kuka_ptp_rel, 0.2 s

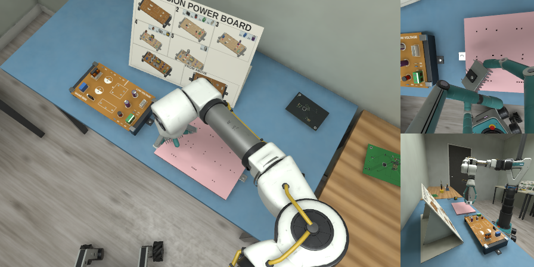R joints 103 62 -117 97 -91 58 12, 568 -298 104, 23 9 -97, -90 -37 -24, 73, tips 0 54 154, 34 19 199, -31 19 200. Torso joints 352. Base. Camera 236 -358 983, 34 -4 -94, -3 -100 3

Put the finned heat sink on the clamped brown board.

PTP_REL {A1 -1.09, A2 -9.97, A3 -0.14, A4 -8.71, A5 5.45, A6 6.26, A7 -17.76}
GRIP(58.4)
SET_torso({t1 2.1})
